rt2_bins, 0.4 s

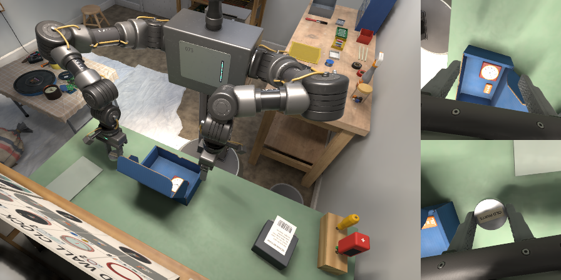R 523 -214 115, 18 -1 -98, -5 -100 0, 46. L 480 178 230, 0 -7 -100, 100 1 0, 90. Base. Camera 879 313 922, -58 -20 -79, -39 92 5

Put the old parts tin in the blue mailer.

0 94 206 131 128 128 128 160 128 128 128 128 128 128 45 128 128 128
